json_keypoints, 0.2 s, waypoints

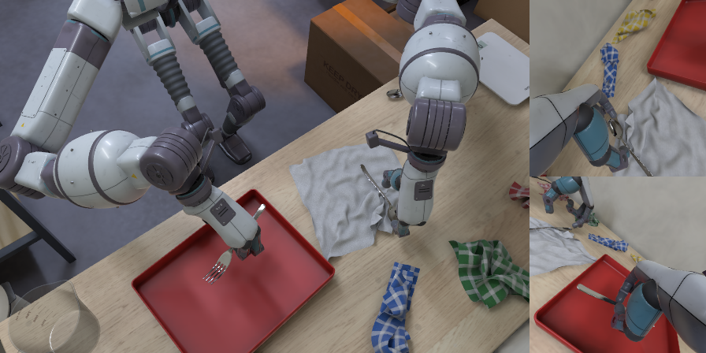R 750 -315 920, 0 1 -100, 98 21 0, 0, tips 24 46 133, 28 67 135, 9 55 83. L 867 -1 920, -36 17 -92, -84 38 39, 43, tips 22 -15 148, 22 -102 151, 8 -54 93. Base. Camera 1067 -472 1790, -41 29 -87, 58 81 0
{"right": {"points": [750.6, -315.4, 1039.9, 740.6, -316.8, 919.9, 760.1, -312.6, 919.8], "thumb": [24.1, 46.4, 132.6], "index": [27.7, 67.2, 135.2], "middle": [8.8, 54.8, 82.6]}, "left": {"points": [909.4, -20.4, 1030.0, 840.1, 11.4, 932.1, 893.0, -12.5, 907.2], "thumb": [21.9, -14.6, 148.4], "index": [21.5, -102.3, 150.6], "middle": [8.5, -54.0, 92.8]}, "base": [0.0, 0.0, 0.000]}

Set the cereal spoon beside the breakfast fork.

{"right": {"points": [749.8, -315.1, 1040.6, 740.2, -316.5, 920.6, 759.7, -312.4, 920.6], "thumb": [25.1, 49.6, 130.9], "index": [28.6, 64.6, 133.4], "middle": [8.8, 54.8, 82.8]}, "left": {"points": [900.6, -17.5, 1028.6, 830.0, 14.4, 929.6, 893.8, -14.6, 903.1], "thumb": [17.9, -5.6, 153.4], "index": [21.5, -111.3, 154.6], "middle": [8.3, -54.6, 93.4]}, "base": [-0.1, 0.1, 0.000]}
